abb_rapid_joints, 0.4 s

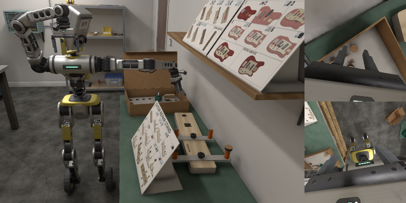R joints 157 6 -104 76 -25 103 -111, 278 22 512, 0 0 -100, 0 -100 0, 110. L joints 105 70 92 67 -81 -74 -91, -21 781 133, 18 29 -94, 77 -64 -5, 46. Torso joints 475. Base. Camera 1557 337 783, -90 13 -42, 13 99 4
T_ROB_R: MoveAbsJ [156.6,6.1,-103.7,76.2,-24.8,102.6,-110.6], vmax, fine, tool0;
T_ROB_R: g_MoveTo 110.0;
T_ROB_L: MoveAbsJ [105.1,70.4,91.9,66.5,-80.7,-73.9,-90.9], vmax, fine, tool0;
T_ROB_L: g_MoveTo 45.8;
Set_torso [474.6];
Set_base [0.0,0.0,0.0];

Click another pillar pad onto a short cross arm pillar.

T_ROB_L: MoveAbsJ [106.3,68.7,94.0,71.9,-76.8,-68.9,-83.3], vmax, fine, tool0;
Set_base [0.2,0.0,0.0];
